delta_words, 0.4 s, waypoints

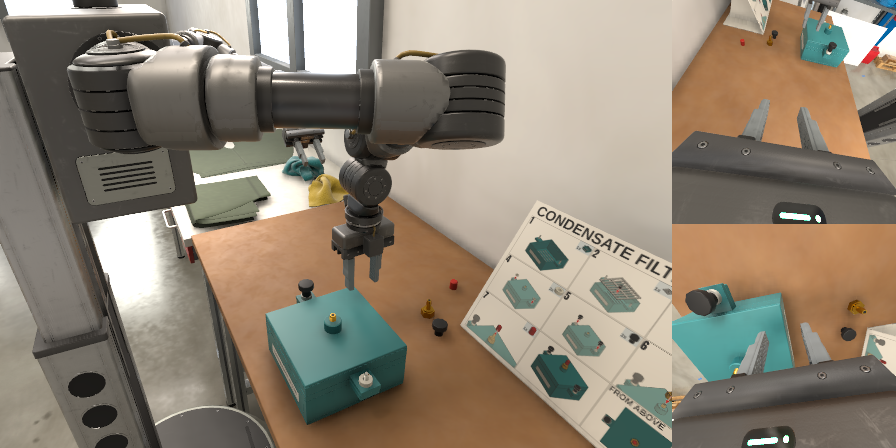R 50 503 687, 0 100 -1, 87 1 49, 46. L -64 419 1127, 33 53 -78, -92 -1 -40, 40. Base. Camera 1454, 0 48 88, 100 0 0

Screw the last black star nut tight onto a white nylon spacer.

R right 90 down 9 near 7 tipaway 1 ccw 12 L right 0 B500500500
